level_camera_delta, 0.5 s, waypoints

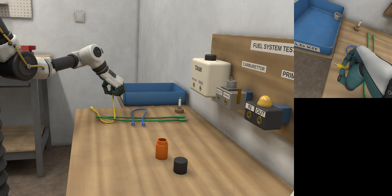R -141 304 1186, -11 95 30, 99 11 2, 0, tips 18 35 106, 19 57 107, 6 43 65, -10 41 57, -22 41 52. Base. Camera 368, 1 25 97, 100 -3 0

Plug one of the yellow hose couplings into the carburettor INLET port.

R577417461497544511501t500506497i501493496m500501499r499503498l500501498 B500500500
